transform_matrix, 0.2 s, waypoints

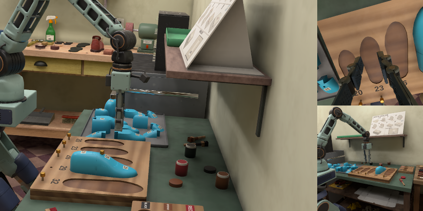R 486 -195 140, 1 -1 -100, 1 -100 1, 34. Base. Camera 593 -1533 573, 2 97 -26, 100 0 8
matrix: 1.000 0.013 0.006 0.486 0.013 -1.000 -0.007 -0.195 0.006 0.007 -1.000 0.140; gripper: 0.034
base: 0.000 0.000 0.000

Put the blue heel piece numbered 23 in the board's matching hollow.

matrix: 1.000 0.002 0.004 0.505 0.002 -1.000 -0.006 -0.083 0.004 0.006 -1.000 0.129; gripper: 0.065
